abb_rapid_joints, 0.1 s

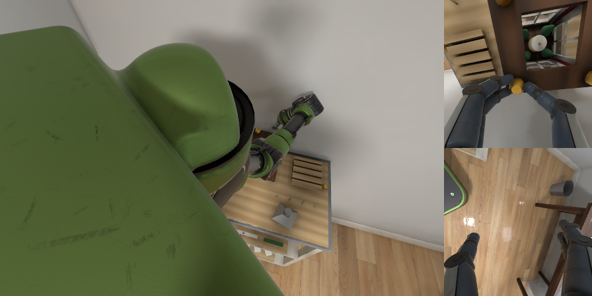R joints 21 -21 111 0 -105 -1, 340 -316 110, 40 -15 -90, 85 -31 43, 126, tips 0 -75 146, 12 74 147, -12 74 147. L joints 27 35 57 -37 -97 -85, 574 539 210, 2 -4 -100, -57 82 -5, 17, tips 0 18 145, 12 -16 146, -12 -17 147. Torso joints 842. Base. Head 68 55. Camera 62 69 998, 22 54 -82, 93 -38 0
T_ROB_R: MoveAbsJ [20.6,-21.0,111.0,0.0,-104.7,-0.5], vmax, fine, tool0;
T_ROB_R: g_MoveTo 126.1;
T_ROB_R: Set_thumb [0.0,-74.9,145.6];
T_ROB_R: Set_index [11.5,73.7,146.7];
T_ROB_R: Set_middle [-11.5,73.7,146.7];
T_ROB_L: MoveAbsJ [27.0,35.5,57.1,-37.1,-97.1,-85.3], vmax, fine, tool0;
T_ROB_L: g_MoveTo 17.3;
T_ROB_L: Set_thumb [0.0,18.0,144.7];
T_ROB_L: Set_index [11.5,-15.8,145.9];
T_ROB_L: Set_middle [-11.5,-17.0,146.5];
Set_torso [842.1];
Set_base [0.0,0.0,0.0];
Set_head [67.7,54.6];

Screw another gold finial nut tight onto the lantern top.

T_ROB_R: Set_index [11.5,73.6,146.8];
T_ROB_R: Set_middle [-11.5,73.6,146.8];
T_ROB_L: MoveAbsJ [28.0,28.0,69.7,-31.9,-77.1,-121.4], vmax, fine, tool0;
T_ROB_L: g_MoveTo 2.6;
T_ROB_L: Set_thumb [0.0,12.3,142.9];
T_ROB_L: Set_index [11.5,-9.8,143.9];
T_ROB_L: Set_middle [-11.5,-10.0,144.4];
Set_base [-0.2,0.2,0.0];
